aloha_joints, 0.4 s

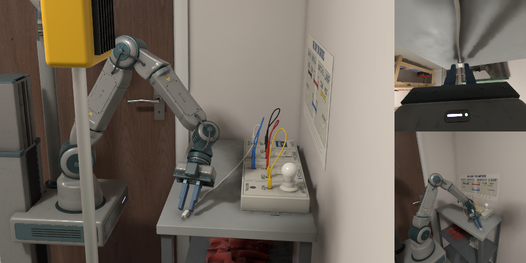R joints -17 23 -33 117 -42 52 -61, 443 -236 886, -18 -68 -71, 97 -25 -1, 20. Torso joints 381. Base. Camera 595 -1491 1482, -9 95 -29, 100 10 0
[-0.288, 0.405, -0.582, 2.040, -0.734, 0.912, -1.068, 0.18, 0.381, 0.000, 0.000, 0.000]

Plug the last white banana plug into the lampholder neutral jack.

[-0.277, 0.424, -0.584, 2.050, -0.741, 0.880, -1.057, 0.18, 0.381, 0.000, 0.000, 0.000]
